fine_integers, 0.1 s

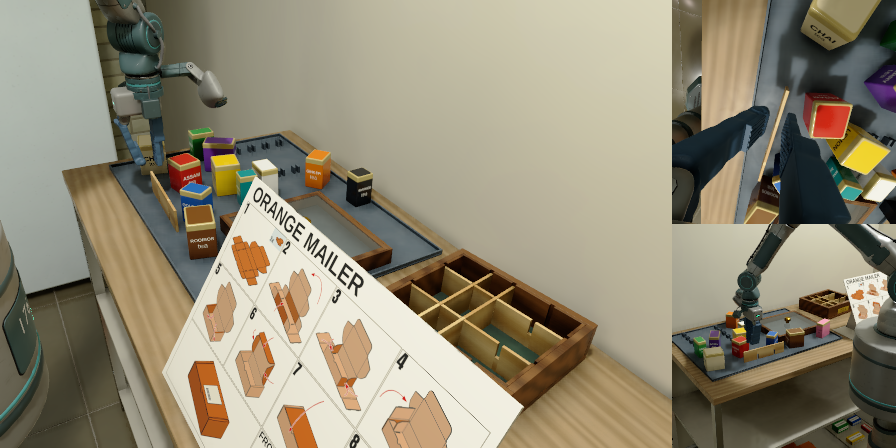R 399 410 96, 1 -1 -100, 100 9 1, 20. Base. Camera 295 -666 565, 38 77 -51, 91 -42 4
39920,40992,9621,21109,23126,-27,2000,0,0,0

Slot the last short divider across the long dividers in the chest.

40028,41196,7262,21110,23126,-30,2000,6,-5,0
